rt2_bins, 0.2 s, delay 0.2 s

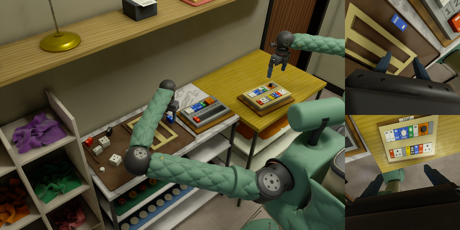R 539 -348 1105, 0 0 -100, 0 -100 0, 110. L 727 279 947, 0 -1 -100, -87 -49 1, 59. Base. Camera -345 1019 2130, 61 -43 -67, -58 -81 0

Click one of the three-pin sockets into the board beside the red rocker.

0 128 128 128 128 128 128 0 143 168 128 127 129 163 119 128 128 128
